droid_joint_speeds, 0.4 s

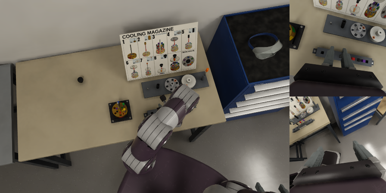R joints 94 20 24 133 57 45 12, 180 -364 249, 61 30 -73, 33 -94 -10, 94. L joints -17 31 58 101 47 -41 -169, 384 198 94, 45 36 -81, 61 -79 -1, 26. Torso joints 869. Base. Camera -31 126 1396, 31 13 -94, 40 -92 0

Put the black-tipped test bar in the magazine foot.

[0.00, 0.00, 0.00, 0.00, 0.00, 0.00, 0.00, 0.00, -0.16, 0.07, -0.08, -0.04, 0.14, 0.03, -0.07, 0.72, 0.000, 0.000, 0.000, 0.000]
